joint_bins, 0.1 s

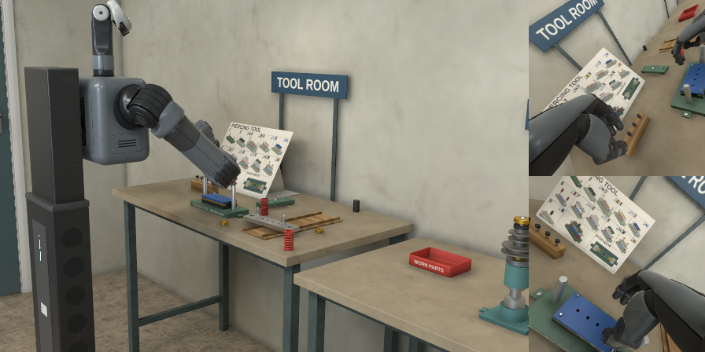R joints 43 19 -63 102 10 -89 76, 536 73 916, 3 3 -100, 100 1 3, 52, tips 17 12 124, 27 81 125, 6 81 125, -13 40 67. L joints 14 56 4 106 69 -79 -10, 570 390 1013, -1 0 -100, -89 46 0, 18, tips 17 -30 123, 25 -64 124, 6 -64 125, -13 -40 67. Torso joints 686. Base. Camera -764 -1735 1393, 63 75 -20, 77 -64 1

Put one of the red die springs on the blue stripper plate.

128 134 136 133 134 127 121 123 128 133 127 128 127 128 128 127 127 128 128 128 128 128 128 128 128 128 128 47 128 128 128 128 128 128 128 128 128 128 128 128 128 128 128 128
